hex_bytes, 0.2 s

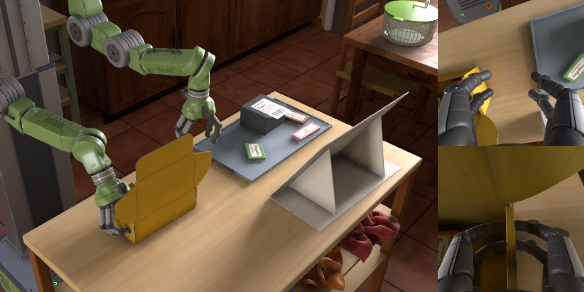R -210 1041 1043, 42 79 -45, -73 0 -69, 4, tips 19 -10 130, 18 10 130, -18 11 130, -18 -10 130. L -38 940 1331, 0 100 -1, 87 1 50, 67, tips 19 41 146, 18 -41 147, -18 -41 147, -18 41 146. Base. Camera 1068, 1 59 81, 100 -3 0

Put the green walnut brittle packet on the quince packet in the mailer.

85B8098358248007CBFFF8008008008008008008008008008008008009D99BD8067FC8018F977D800800800800800800800800800800800800800800800
